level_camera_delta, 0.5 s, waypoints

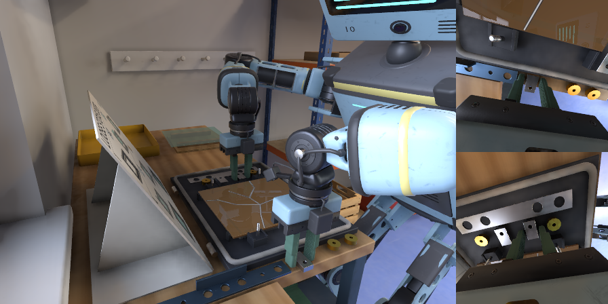R 40 342 738, 1 100 1, 91 -1 41, 29. L 136 358 424, -1 100 -1, 91 1 42, 31. Base. Camera 372, 0 35 94, 100 -1 0

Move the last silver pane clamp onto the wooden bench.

R501479499496493499502 L500478501500500500500 B500500500
